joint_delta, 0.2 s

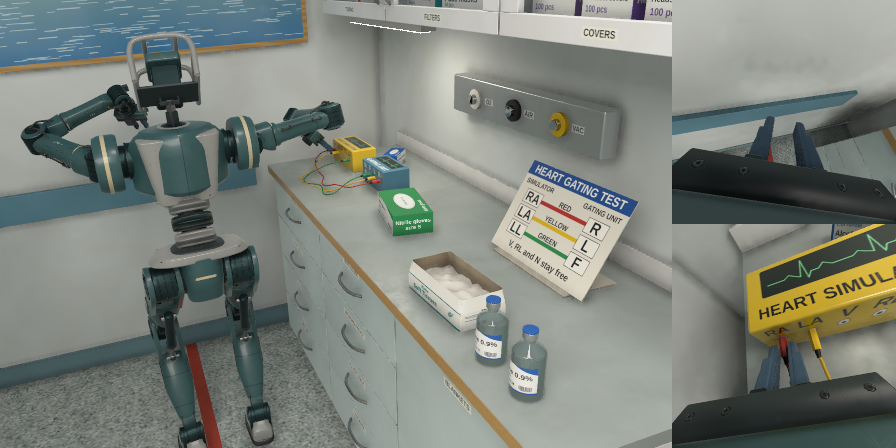R joints -2 98 -7 105 -128 89 113, 373 -631 55, 5 -70 -71, -99 4 -10, 13. L joints 101 40 -74 114 -109 78 51, 510 73 223, 66 -31 -68, -43 -90 0, 28. Torso joints 319. Base. Camera -1877 180 722, 87 -32 -39, -37 -93 -6

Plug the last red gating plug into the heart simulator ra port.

R500500501502501502500515 B500500500
